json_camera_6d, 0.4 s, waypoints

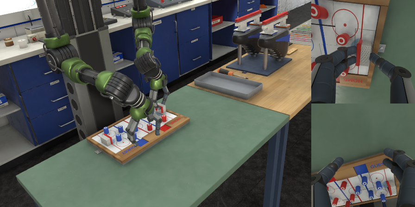R -35 121 1071, 10 89 45, -86 31 -41, 79, tips 0 -49 146, 12 48 147, -12 47 147. L 21 4 1372, 7 90 43, 71 -35 61, 21, tips 0 19 144, 12 -19 146, -12 -19 146. Base. Camera 693, -10 -88 -46
{"right": {"position": [-0.035, 0.121, 1.071], "rotation": [0.507, 0.344, -0.790, -0.856, 0.310, -0.414], "gripper": 0.079, "thumb": [0.000, -0.049, 0.146], "index": [0.012, 0.048, 0.147], "middle": [-0.012, 0.047, 0.147]}, "left": {"position": [0.021, 0.004, 1.372], "rotation": [-0.697, -0.267, 0.666, 0.714, -0.346, 0.608], "gripper": 0.021, "thumb": [0.000, 0.019, 0.144], "index": [0.012, -0.019, 0.146], "middle": [-0.012, -0.019, 0.146]}, "base": [0.000, 0.000, 0.000]}

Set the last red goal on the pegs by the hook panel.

{"right": {"position": [-0.035, 0.121, 1.071], "rotation": [0.507, 0.344, -0.790, -0.856, 0.310, -0.414], "gripper": 0.080, "thumb": [0.000, -0.049, 0.146], "index": [0.012, 0.048, 0.147], "middle": [-0.012, 0.048, 0.147]}, "left": {"position": [0.022, 0.011, 1.375], "rotation": [-0.696, -0.267, 0.666, 0.715, -0.346, 0.608], "gripper": 0.007, "thumb": [0.000, 0.010, 0.142], "index": [0.012, -0.011, 0.144], "middle": [-0.012, -0.010, 0.143]}, "base": [0.000, 0.000, 0.000]}
